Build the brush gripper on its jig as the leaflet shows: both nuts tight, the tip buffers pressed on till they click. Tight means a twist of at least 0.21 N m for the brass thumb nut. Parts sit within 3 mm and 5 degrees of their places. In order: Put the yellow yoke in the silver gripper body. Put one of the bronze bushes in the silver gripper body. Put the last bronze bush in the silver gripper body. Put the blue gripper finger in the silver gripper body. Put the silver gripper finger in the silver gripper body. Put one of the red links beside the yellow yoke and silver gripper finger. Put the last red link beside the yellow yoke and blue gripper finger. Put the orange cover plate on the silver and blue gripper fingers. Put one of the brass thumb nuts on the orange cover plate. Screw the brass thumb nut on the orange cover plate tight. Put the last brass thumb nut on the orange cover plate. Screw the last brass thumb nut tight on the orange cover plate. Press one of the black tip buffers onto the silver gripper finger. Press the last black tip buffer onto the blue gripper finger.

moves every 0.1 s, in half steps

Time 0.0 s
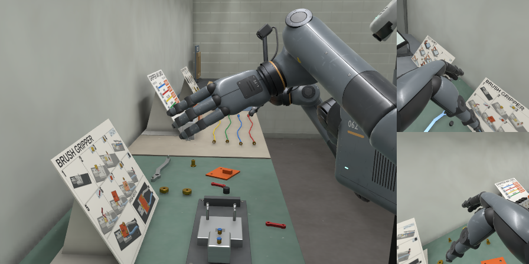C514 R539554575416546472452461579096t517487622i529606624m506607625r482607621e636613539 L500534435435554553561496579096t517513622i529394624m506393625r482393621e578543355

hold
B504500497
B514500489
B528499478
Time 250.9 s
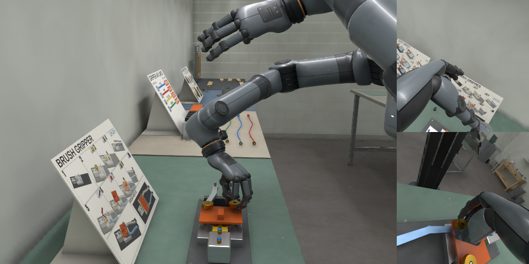C514 R524605493500600500571500429022t517527623i525565624m506566624r487540564e570530557 L516501464453554569581496558096t517513622i529394623m506393625r482393621e569511366

Rt501512497i499494498m500493498r500500497
R499498498500502500500r500500497
R499498496500510500500r500500497e501492504
R499498496500522500500m500494498r500500497e506488513
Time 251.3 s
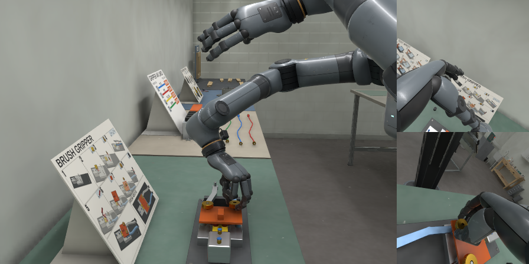C514 R524605493500600500567500426022t517527623i525565624m506566624r487540561e570529558 L516501465453554569581496558096t517513622i529394623m506393625r482393621e569511366

R499498498501548502500t501514496i499493498m500493498r500500497
R499500498501582502500t501516495i499492498
R500500500501600502500t501517495m500492497r500501498e552474565
R498500501500598500500i499491498
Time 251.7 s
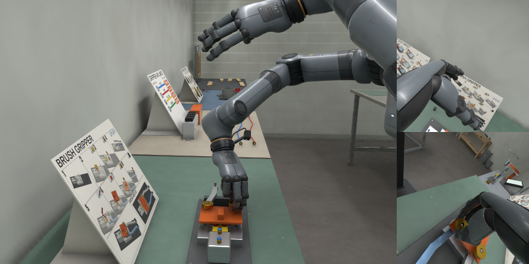C514 R525605493500600501523501403021t517528623i525565624m506566624r487541558e578525568 L517501465453554569581496558096t517513622i529394623m506393625r482393621e569511366

R496502501500592500500r500501499e533452536
R497502503501578502500r500501499
R497502503501566502500
R497502503501558502500e518490517
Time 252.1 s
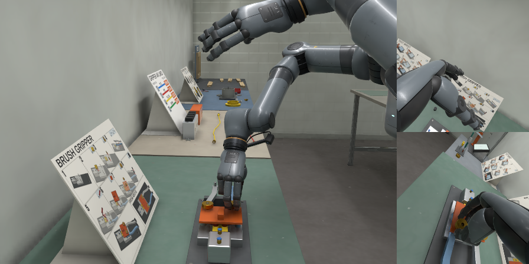C514 R525605492500600501460501408021t517528623i525565624m506565624r487542557e584517574 L517501464453554569581496558096t517513622i529394623m506393625r482393621e569511366

R497502503501558502500
R497502503500566500500
R496502501500572500500
R496502501501580502500
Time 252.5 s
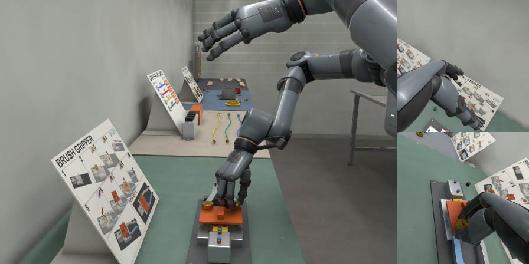C514 R525605492501600500422501437021t517528623i525565624m506565624r487542557e589525577 L517501464453554569581496558096t517513622i529394623m506393625r482393621e569511366

R497500503501594504500e506562494
R497500503501606502500
R497500503503612501500
R497500503503614501500e458568440
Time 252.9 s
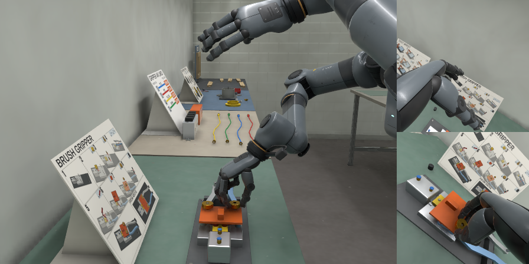C514 R525606492501600499401501511021t517527623i525565625m506565624r487542557e588539573 L517501464453554569581496558096t517513622i529394623m506393625r482393621e569511366

R497500505503612501500
R499500504502604499500t501513497i500494498m500495498r500501500
R501500504502578499500t500504500i500499500m500499500r500501500e472542438
R501500504504548499500t500500499i500501500m500501500r500499500
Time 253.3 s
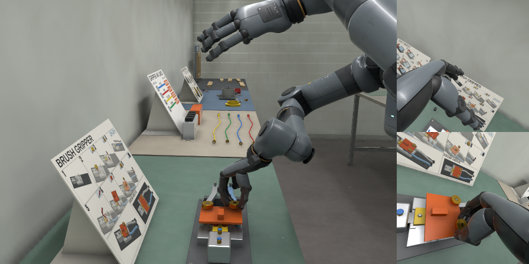C514 R524606493500600499428501570023t517526624i525565625m506565624r486543557e580551559 L516501464453554569581496558096t517513622i529394623m506393625r482393621e569511366

Rt500499500i500502500m500502500r500499500
R503502501502500499500i500503500m500503500
R501500502500484500500t500499500i500503500m500503500
R500500500500464500500
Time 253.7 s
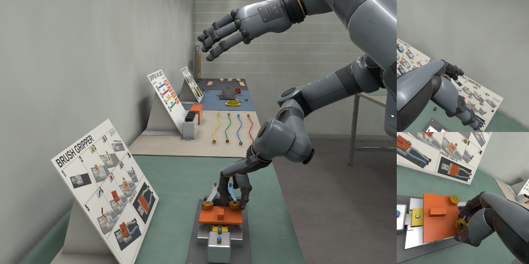C514 R524606493500600500426500568029t517523624i525569625m506568624r487542557e579552558 L516501464453554569581496558096t517513622i529394623m506393625r482393621e569511366

R500500500498432501500
R500500500498404501500e534440573
R501498502497390499500
R503498501497386499500
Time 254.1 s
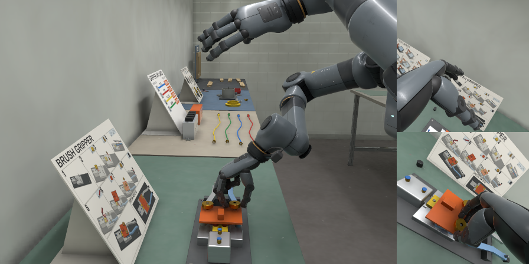C514 R524606493501600501400501504030t517523624i526569625m506569624r487542557e586541571 L517501465453554569581496558096t517513622i529394623m506393625r482393621e569511366

R502498499497386499500e537432551
R501500497497390499500t500501500i500501500r500499502
R499500498497404499500r500499504
R500500500497416499500m500501500r500499505e482432497
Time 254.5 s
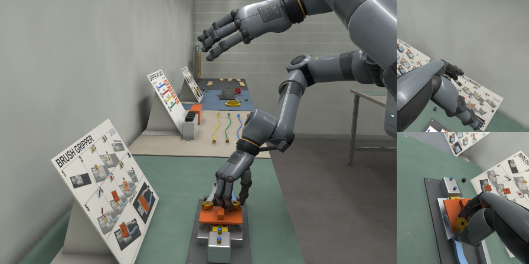C514 R525606493501600501425502434029t517524624i526570625m506569624r487541560e590528578 L516501464453554569581496558096t517513622i529394623m506393625r482393621e569511366

R500498500497424499500r500499505
R499496503498434501500r500500505
R498498501497442499500r500500504
R499498498499444498500m500502501
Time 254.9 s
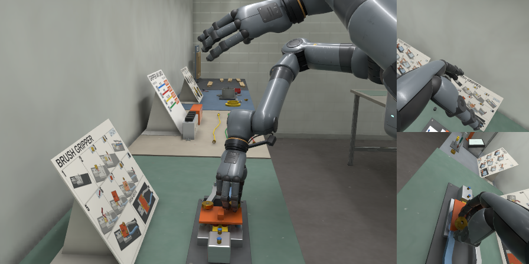C514 R524606493500600501463500407030t517524624i526571625m506569624r487540565e584514574 L517501465453554569581496558096t517513622i529394623m506393625r482393621e569511366

R501498496499442498500i500499500e481520485
R501498496499428498500e485560486
R502498499497414499500
R500498500497402499500
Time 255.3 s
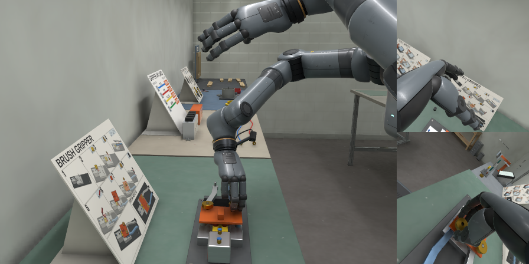C514 R524605493499600500518500402030t517524624i526570625m506570625r487540566e579522570 L517501465453554569581496558096t517513622i529394623m506393625r482393621e569511366

R499498498499394498500i500499500m500499500r500500501
R499498496499408498500t499505500i500495500m500495500e452522436
R499498496501436497500
R500498500502466499500t499500500i499495500m500495500
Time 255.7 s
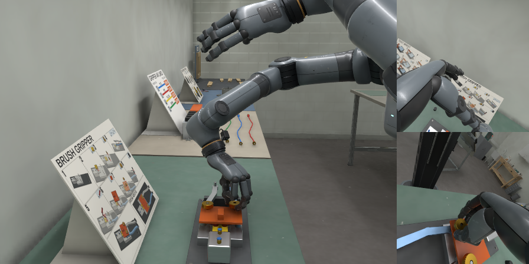C514 R524605492500600499569499428025t517525624i525567625m506566625r487540567e570528558 L516501464453554569581496558096t517513622i529394623m506393625r482393621e569511366

R501500502t500499500i500499500m500495500
R501500502503510501500m500495500
R499500503502524499500t501507499i500496499m500498499
R499502503502552499500t501514497i499493498m500496497r500500497
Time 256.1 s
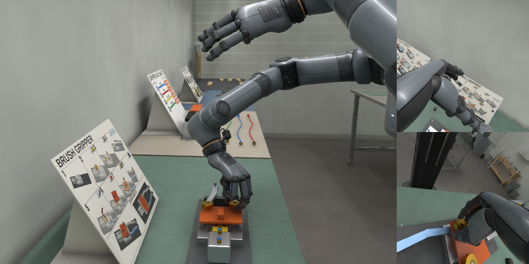C514 R524605492500600500561500421024t517525624i525566625m506564625r487540567e571528558 L516501464453554569581496558096t517513622i529394623m506393625r482393621e569511366

R499502503503586501500t502521494i499490497m500492496e539476557
R501502502501600502500i499490497r500500497
R501502504501598502500r500500497e547462554
R499502504501590502500i499489497r500500497e532448536
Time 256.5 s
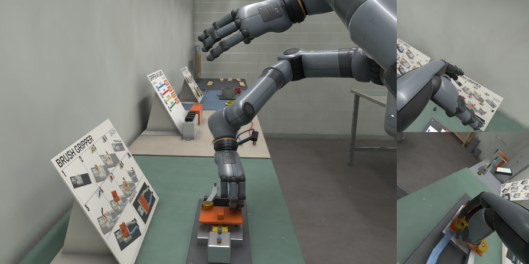C514 R524605493500600501496501400021t516528623i525566625m506565625r487540562e579522570 L517501465453554569581496558096t517513622i529394623m506393625r482393621e569511366

R499502504501574502500t502517495m500491496r500500497
R499502504501562502500r500500497
R499502504501556502500
R501502502500554500500r500501497
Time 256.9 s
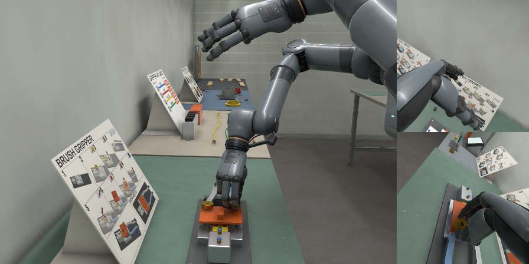C514 R524605492500600501452501412021t517527623i525566625m506564624r487540559e584515574 L517501464453554569581496558096t517513622i529394623m506393625r482393621e569511366

R501502502500560500500
R501502502501568502500
R501502502501574502500m500491497r500501499
R501500502501588502500e510562497
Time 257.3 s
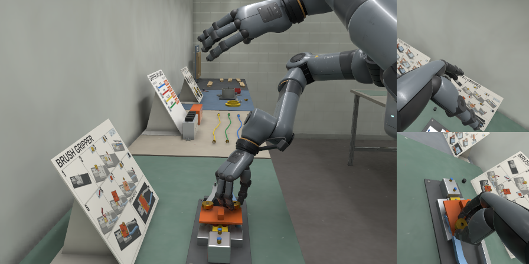C514 R525606493502600501416502446021t516527623i525566625m506564624r487542557e589526577 L516501464453554569581496558096t517513622i529394623m506393625r482393621e569511366

R499500503501604502500
R499500503501612504500
R499500503501614504500e462566447
R499502503503612501500
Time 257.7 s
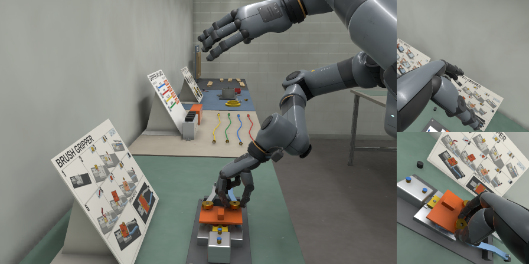C514 R524606493500600499403501525021t517527623i525565625m506564624r487542557e586540571 L516501464453554569581496558096t517513622i529394623m506393625r482393621e569511366

R499502503503610501500t502515496i499491497m500493497r500501500
R501500502503588501500t501507499i500497499m500498499e466548433
R501500502504556499500t500501500i500501500m500501500r500499500
R500500500502528499500t500499500i500502500m500502500r500499500
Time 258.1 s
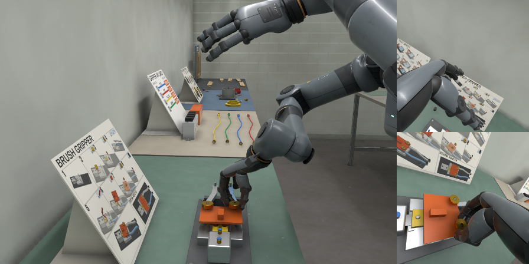C514 R524606493500600500431500573024t516524624i525566625m506564624r487542557e578550558 L516501464453554569581496558096t517513622i529394623m506393625r482393621e569511366

Ri500502500m500502500
Rt500499500i500503500m500503500
Rt500498500i500503500
R500502500m500502500
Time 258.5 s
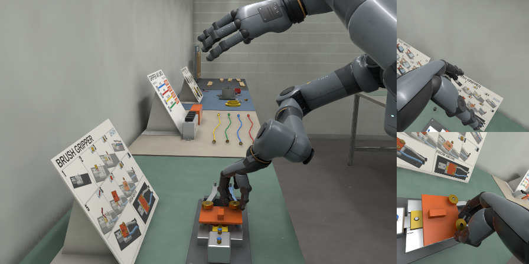C514 R524606493500600500433500574029t516523624i526569625m506568624r487542557e578551557 L516501465453554569581496558096t517513622i529394623m506393625r482393621e569511366

hold
Rt501501500m500502500r500499503
R500500500r500499505
Rr500499507
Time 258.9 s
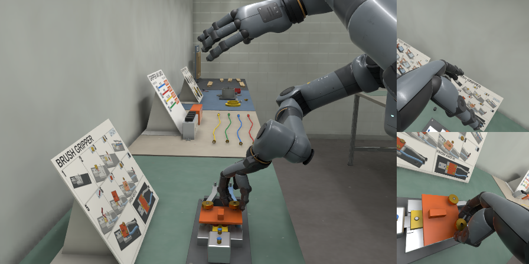C514 R524606493500600500433500574030t517523624i526570625m506569624r487541560e578551557 L516501464453554569581496558096t517513622i529394623m506393625r482393621e569511366

Rm500501500r500499506
hold
hold
hold
R502498499500496500500
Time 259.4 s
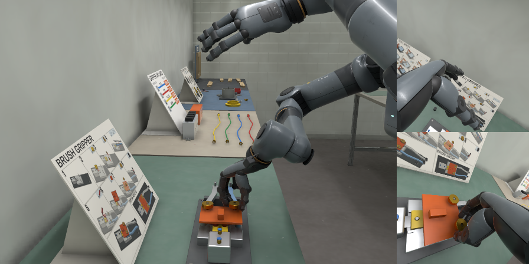C514 R524606493500600500432500574031t517523624i526570625m506570624r487540565e578551557 L516501464453554569581496558096t517513622i529394623m506393625r482393621e569511366

R502498499500484500500
R500498500500468500500
R498500501499436498500r500500501
R501500502499404498500e533442571
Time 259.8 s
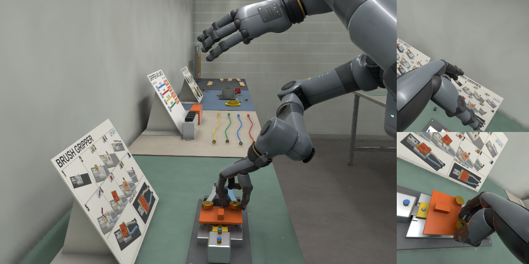C514 R524606493501600500411501545031t517523624i526570625m506570624r487540566e580547562 L516501464453554569581496558096t517513622i529394623m506393625r482393621e569511366

R501500502498390501500
R501500502498388501500
R502500499497388499500e537432551
R500500500497390499500
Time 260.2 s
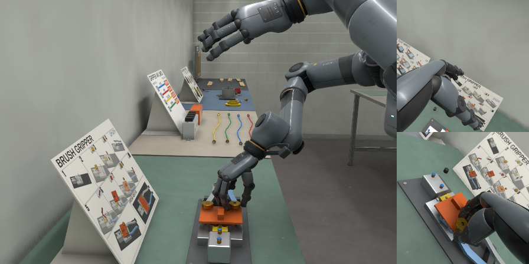C514 R525606493501600501406501465031t517523624i526570625m506570624r487540566e589533576 L517501465453554569581496558096t517513622i529394623m506393625r482393621e569511366

R498500501497402499500
R498500501497416499500
R500498500497424499500e467420483
R499498503497436499500r500500501
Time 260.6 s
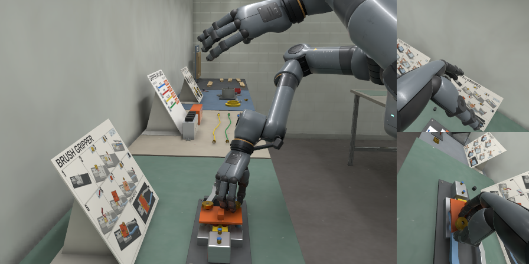C514 R524606493500600501444500417030t517523624i526570625m506568624r487540566e586519576 L516501465453554569581496558096t517513622i529394623m506393625r482393621e569511366

R498498501499446498500e465444469
R499500498499448498500e479488481
R503500495499448498500m500504501e486526490
R503498495499436498500i500498500e491556492
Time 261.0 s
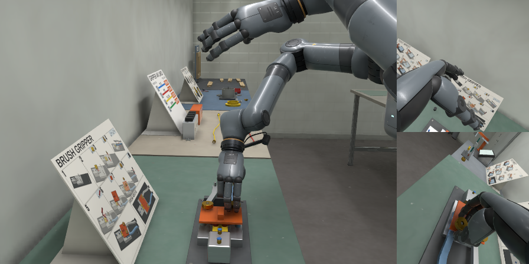C514 R524606493499600501479501402031t517523624i526571625m506570624r487540567e582514572 L516501464453554569581496558096t517513622i529394623m506393625r482393621e569511366

R501498497499420498500i500499500m500501500
R501498497499406496500
R499496496499398496500m500499500
R499498496499400498500t500504500m500496500
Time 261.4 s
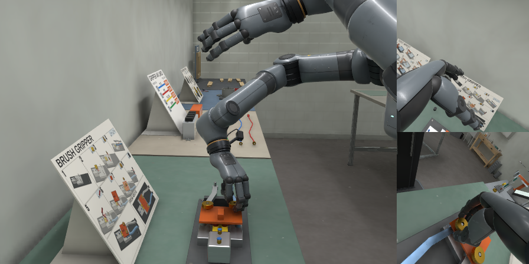C514 R524606493499600500547500412030t517523624i526570625m506570624r487540567e575526565 L516501464453554569581496558096t517513622i529394623m506393625r482393621e569511366

R499498498499424498500t500505500m500495500e461516443
R502498499501454497500t500505500m500495500
Rt499500500m500495500
R502500499502502499500t500502500i500499500m500499500
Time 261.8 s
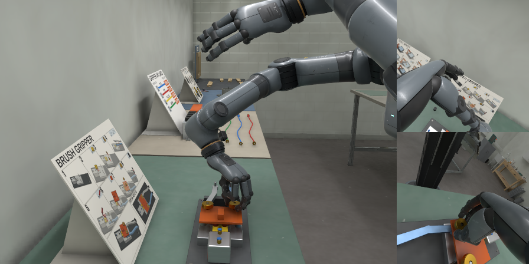C514 R524606492500600500570500429026t517525624i526570625m506565625r487540567e569528556 L516501464453554569581496558096t517513622i529394623m506393625r482393621e569511366

R500500500500518500500t500510498i500496499m500497499r500500498
R501502502501538502500t501517495i499493498m500495497r500500497
R503502501503572501500t502520494i499492498m500492497e535484552
R503502501502596499500m500492497r500500497
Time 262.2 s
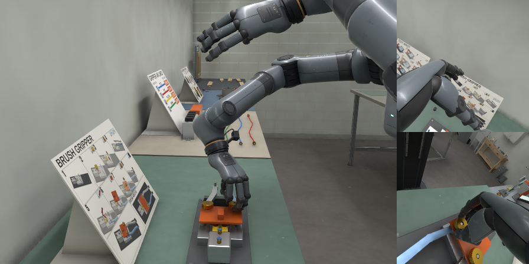C514 R524606493500600501537501407021t516529623i525568624m506565624r487540564e574526563 L516501464453554569581496558096t517513622i529394623m506393625r482393621e569511366

R503502501500600500500i499492498m500492497r500500497e549460560
R503502501501594502500t504517495r500500497e537448543
R503502501501582502500r500500497
R503502501500566500500
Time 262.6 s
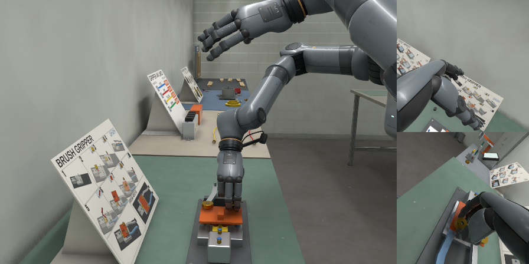C514 R524606493500600501474501403021t517529623i525568624m506565624r487540560e581517572 L517501464453554569581496558096t517513622i529394623m506393625r482393621e569511366

R501502502500558500500i499491498r500501497e514474512
R502502499499554503500
R504502499499558503500
R503502497500566500500r500501498
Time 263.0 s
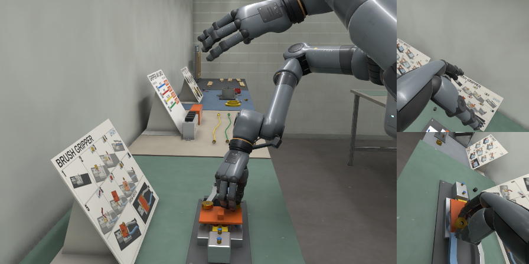C514 R524606493501600501437501422021t517529623i525568624m506564624r487541558e586518576 L516501464453554569581496558096t517513622i529394623m506393625r482393621e569511366

R501502497500574500500
R501500497499584503500
R499500498499598504500e500568485
R499500496501610502500
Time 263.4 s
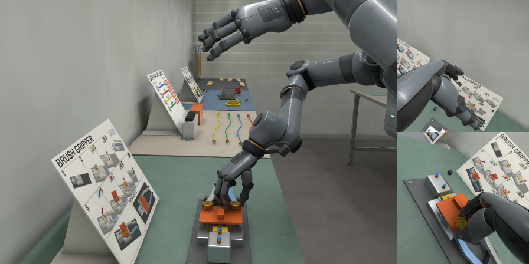C514 R525606493501600500403501477021t517529623i525568624m506564624r487542556e590532577 L517501465453554569581496558096t517513622i529394623m506393625r482393621e569511366

R497500497501614502500
R497498499503614501500e454566435
R497498499503612501500
R497498499503596501500t502509498i500496499m500497499
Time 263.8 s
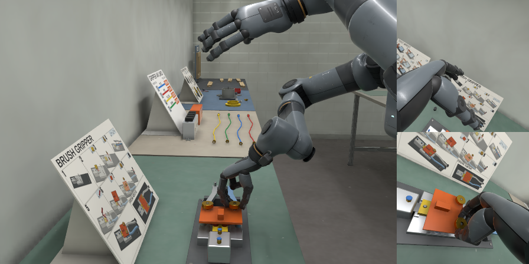C514 R525606493501600499417501555021t516528623i525567624m506564624r487542556e582546564 L517501464453554569581496558096t517513622i529394623m506393625r482393621e569511366

R497498499503568501500t500501500i500501500m500501500e473534443
R497498499503538501500t500499500
R497498499503512501500t500499500i500502500m500502500
R497498499502494499500t501499500i500502500m500502500
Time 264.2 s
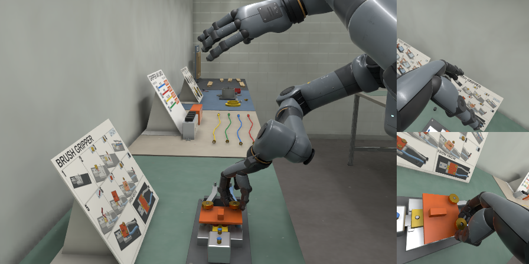C514 R525606493500600500431500573026t516525624i526569624m506566624r487542556e578551557 L516501464453554569581496558096t517513622i529394623m506393625r482393621e569511366

R498498501500478500500t501499500i500502500m500502500
R498500501500452500500i500501500
R499502503500420500500t501500499i500498500
R501500502498398501500i500498500e540440573
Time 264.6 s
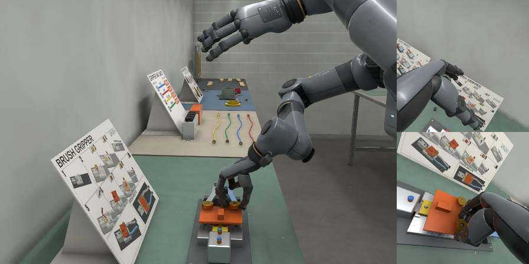C514 R524606493500600501407500536028t517524623i526569624m506567624r487542556e581546564 L516501464453554569581496558096t517513622i529394623m506393625r482393621e569511366

R501500502497388499500
R501500502497386499500
R500500500497388499500t500501500e531430545
R500500500497394499500
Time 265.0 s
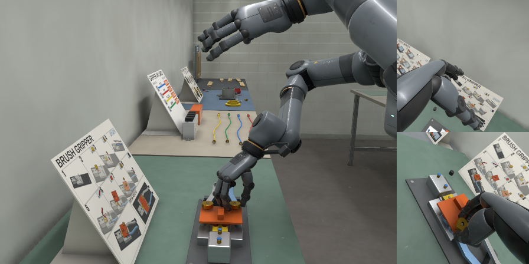C514 R525606493501600501410501456027t517524623i525569624m506567624r487542556e589532576 L516501465453554569581496558096t517513622i529394623m506393625r482393621e569511366

R500500500497408499500
R501500502497418499500
R499498503497430499500e465422476 Le500500500
R499498503498442501500
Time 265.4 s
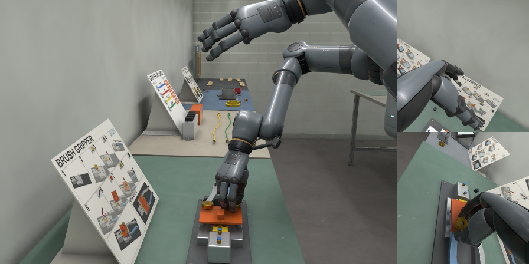C514 R524606493500600501444501417027t517525623i526569624m506567624r487542556e585517575 L516501465453554569581496558096t517513622i529394623m506393625r482393621e569511366

R500498500500448500500e471462474
R501498497501450497500m500502500e480506483
R503500497499446498500i500497499e490540495
R502500499499430498500e487564487
